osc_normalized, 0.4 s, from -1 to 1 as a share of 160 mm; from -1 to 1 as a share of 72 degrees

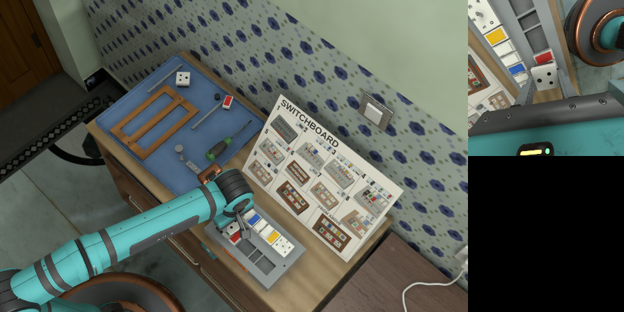R 470 -179 107, 1 1 -100, -95 32 0, 44. Camera 33 -493 1500, 39 27 -88, 58 -82 0

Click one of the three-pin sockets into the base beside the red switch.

[-0.048, -0.179, -0.073, -0.002, 0.002, 0.056, 0.38]
